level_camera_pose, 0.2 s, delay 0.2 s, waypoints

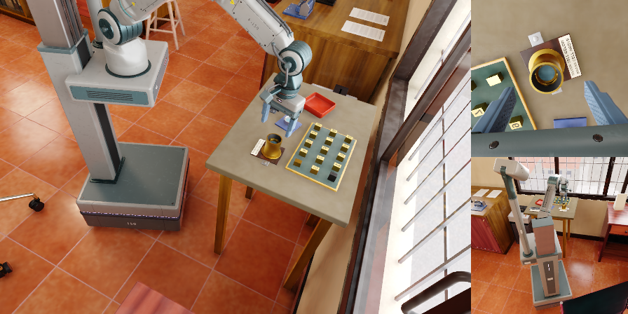R 179 596 690, -1 100 0, -75 -1 66, 80. Base. Camera 1516, 7 73 68, 100 -9 0
R545649423499600500425499566080 B500500500

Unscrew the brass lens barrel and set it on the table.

R545649423499600500453499588080
